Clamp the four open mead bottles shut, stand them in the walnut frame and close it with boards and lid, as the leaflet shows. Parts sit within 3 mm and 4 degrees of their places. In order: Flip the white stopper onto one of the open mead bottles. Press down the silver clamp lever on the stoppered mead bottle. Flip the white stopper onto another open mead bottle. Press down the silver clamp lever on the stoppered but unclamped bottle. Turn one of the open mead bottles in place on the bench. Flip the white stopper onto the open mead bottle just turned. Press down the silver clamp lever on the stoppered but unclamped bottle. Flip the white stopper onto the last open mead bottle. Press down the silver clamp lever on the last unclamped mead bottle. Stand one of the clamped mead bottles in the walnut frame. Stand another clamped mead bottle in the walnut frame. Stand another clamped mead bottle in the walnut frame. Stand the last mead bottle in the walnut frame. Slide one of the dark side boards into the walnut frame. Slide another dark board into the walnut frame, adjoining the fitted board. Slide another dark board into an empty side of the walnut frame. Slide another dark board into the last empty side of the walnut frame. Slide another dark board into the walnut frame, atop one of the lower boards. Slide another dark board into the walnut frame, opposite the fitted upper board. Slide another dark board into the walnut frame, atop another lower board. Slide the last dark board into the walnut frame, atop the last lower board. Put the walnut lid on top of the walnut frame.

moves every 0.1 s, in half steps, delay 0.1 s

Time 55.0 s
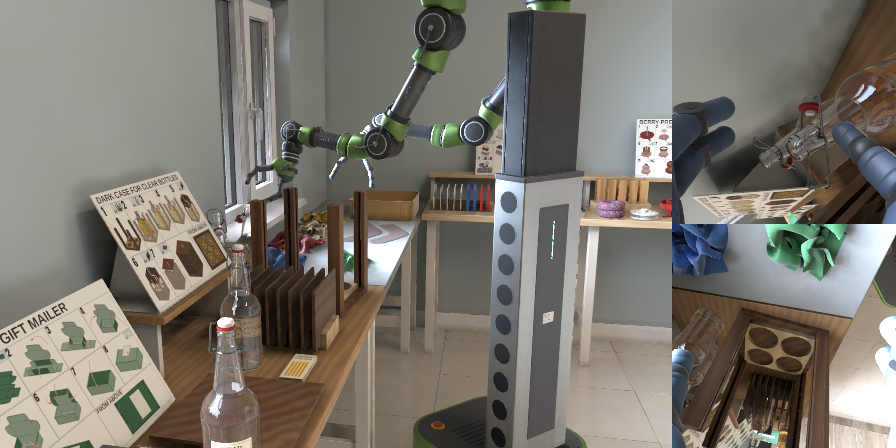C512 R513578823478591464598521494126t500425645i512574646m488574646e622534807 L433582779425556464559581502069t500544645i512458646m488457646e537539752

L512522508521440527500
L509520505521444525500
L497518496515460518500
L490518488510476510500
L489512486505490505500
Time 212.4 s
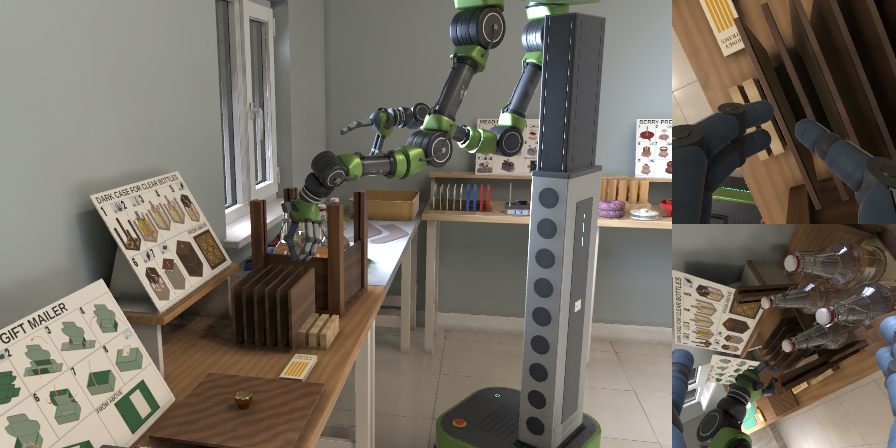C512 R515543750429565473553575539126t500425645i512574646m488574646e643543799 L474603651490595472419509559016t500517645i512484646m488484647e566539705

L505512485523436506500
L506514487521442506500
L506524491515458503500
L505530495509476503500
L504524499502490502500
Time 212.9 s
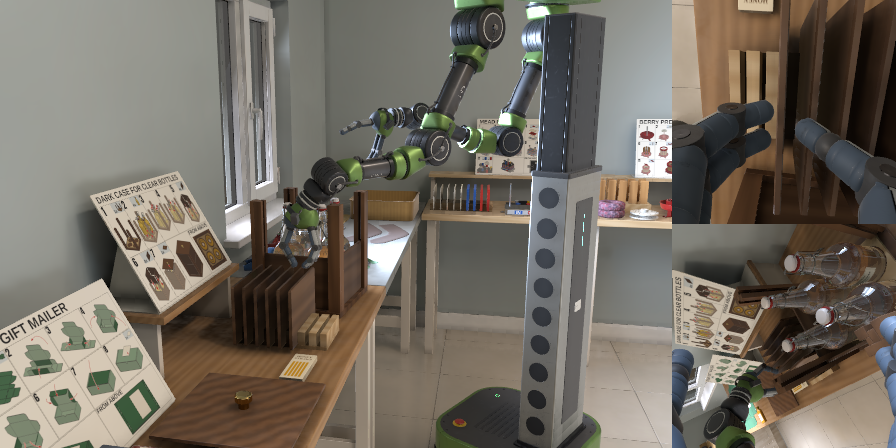C512 R515543750429565473553575539126t500425645i512574646m488574646e643543799 L475608648496598483403500524016t500517645i512484646m488484647e564538703

hold
hold
hold
hold
L506508501
L509520503
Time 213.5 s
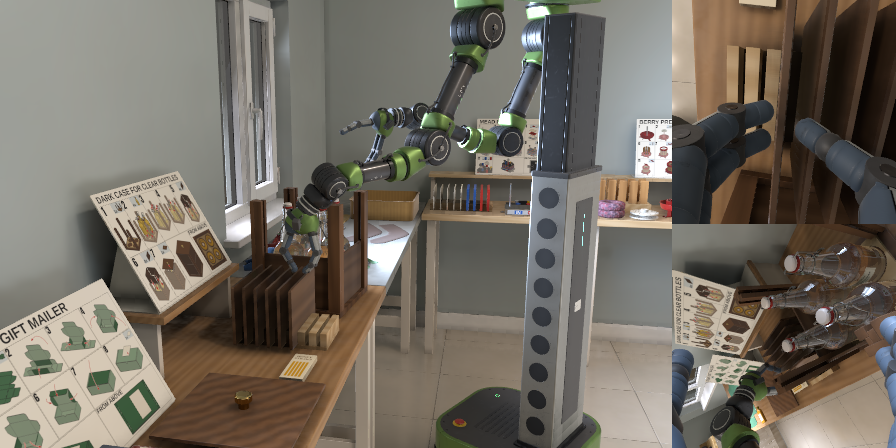C512 R515543750429565473553575539126t500425645i512574646m488574646e643543799 L475610648496598483403500523016t500517645i512484646m488484647e564538703

L509528503
L507530503500502500500
L504528501
L504524501
L504514499500500500500
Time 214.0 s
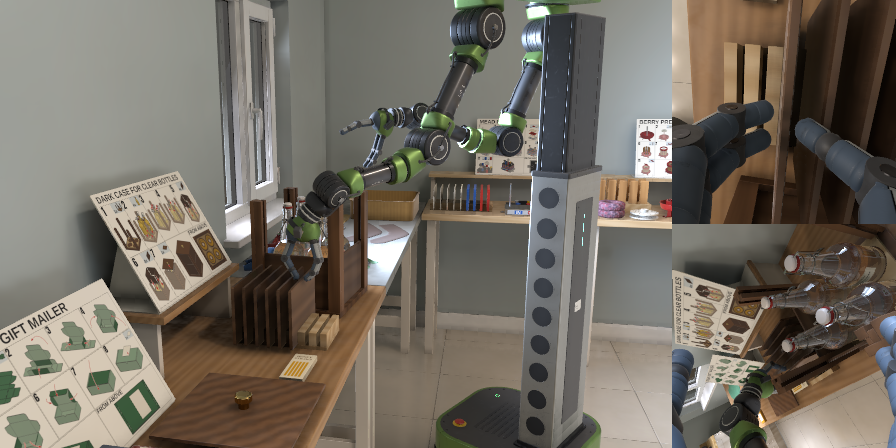C512 R515543750429565473553575539126t500425645i512574646m488574646e643543799 L476616649496598483403500524016t500517645i512484646m488484647e563537702

L504506501
hold
hold
hold
R495494515500502500500 Lt500497500i500504500m500505499
R486490535498506500500 Lt500496500i500505500m500506499
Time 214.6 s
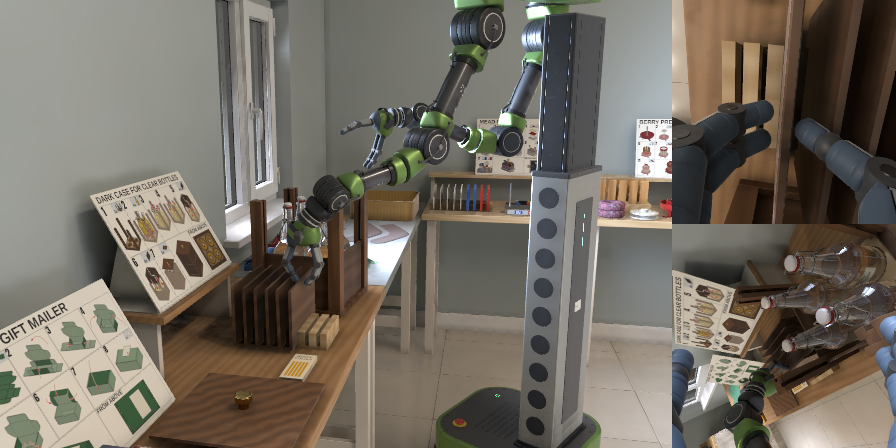C512 R515543750429565473553575539126t500425645i512574646m488574646e643543799 L476618649496598483403500524016t500517645i512484646m488484647e563537702

R470484562496512499500 L502498500
R462480582494514499500 Lt500496500i500505500m500505500
R454478596494518499500 Lt500496500i500505500m500504500
R456478595494518499500 Lt500501500i500505500m500504500
R463478580494514499500 Lt500495498i500504498m500504498
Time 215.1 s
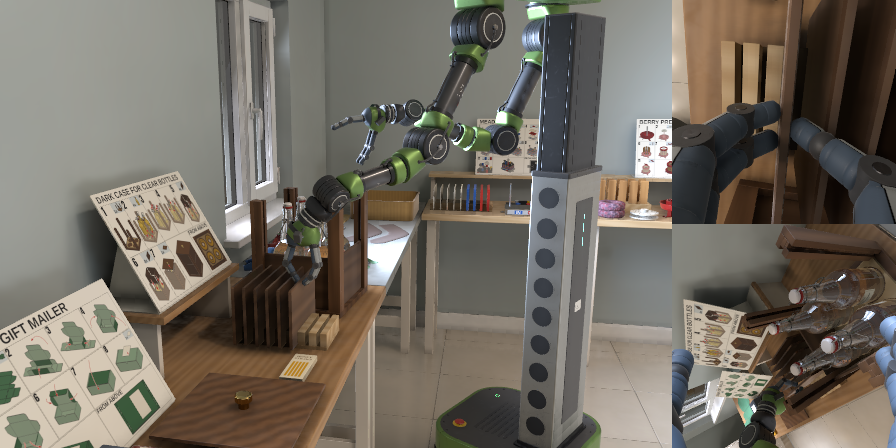C512 R507540765427565477557576531126t500425645i512574646m488574646e638541803 L476618649496598483403500524006t500512646i512490647m488490647e563537702

R474482559496510501500 L504496499t500483491i500512493m500512494
R486490535498506500500 L502484500t500472484i500519489m500519490
L502468500t500471482i500521488m500521488
L502444502t500473484
L503424504500500500500i500522489
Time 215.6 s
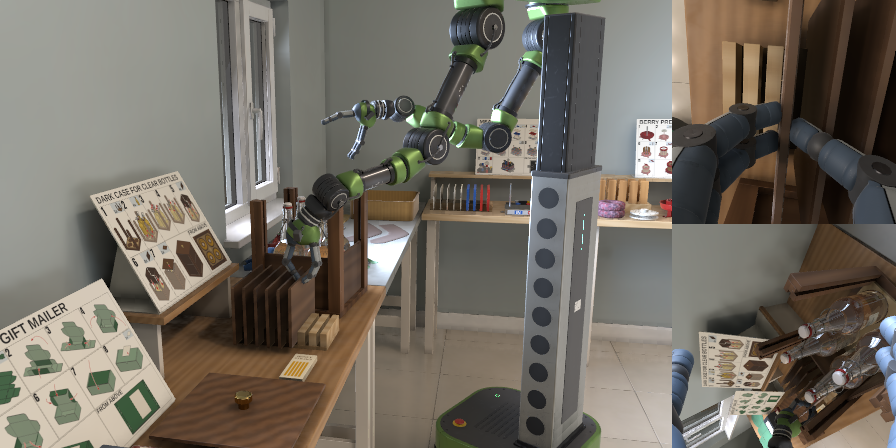C512 R501537775426564480559576526126t500425645i512574646m488574646e635540804 L476615649496598483403500524002t500510644i512492646m488492646e564538703

L506398509501500494500m500521489
L509380519501498486500
L508368531503496481500
L500362545503494483500
L487364555503490491500
